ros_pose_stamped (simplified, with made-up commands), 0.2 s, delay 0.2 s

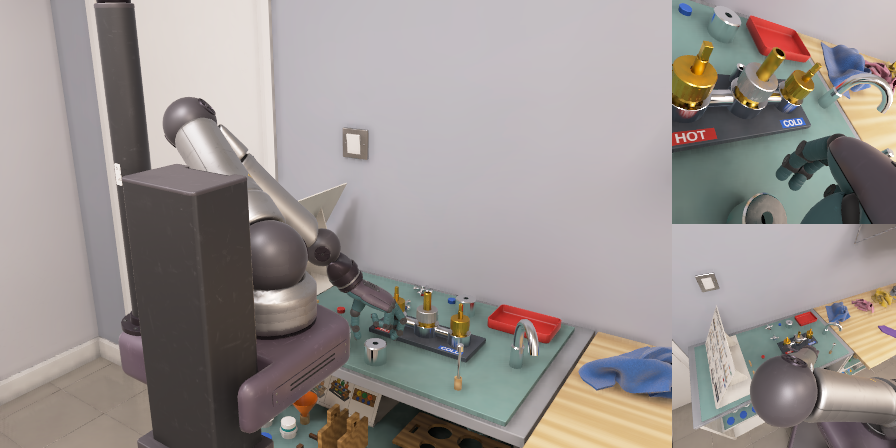R 410 25 78, 0 0 -100, 64 -77 0, 62, tips 15 9 124, 24 86 125, 6 85 125, -10 40 66, -21 39 59. Base. Camera -608 -609 724, 77 56 -32, 58 -81 -1
pose: {position: {x: 0.4102, y: 0.0245, z: 0.0784}, orientation: {x: -0.940, y: -0.342, z: 0.001, w: 0.000}}
gripper: {position: 0.0617}
thumb: {thumb_x: 0.0148, thumb_y: 0.0086, thumb_z: 0.1240}
index: {index_x: 0.0240, index_y: 0.0855, index_z: 0.1252}
middle: {middle_x: 0.0064, middle_y: 0.0849, middle_z: 0.1254}
ring: {ring_x: -0.0099, ring_y: 0.0402, ring_z: 0.0657}
little: {little_x: -0.0210, little_y: 0.0392, little_z: 0.0594}
base: {forward: 0.0000, left: 0.0000, turn_left: 0.000}

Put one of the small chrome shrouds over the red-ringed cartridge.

pose: {position: {x: 0.4101, y: 0.0247, z: 0.0641}, orientation: {x: -0.940, y: -0.342, z: 0.001, w: 0.001}}
gripper: {position: 0.0532}
thumb: {thumb_x: 0.0148, thumb_y: 0.0155, thumb_z: 0.1240}
index: {index_x: 0.0240, index_y: 0.0805, index_z: 0.1252}
middle: {middle_x: 0.0063, middle_y: 0.0799, middle_z: 0.1254}
ring: {ring_x: -0.0099, ring_y: 0.0403, ring_z: 0.0658}
little: {little_x: -0.0207, little_y: 0.0392, little_z: 0.0594}
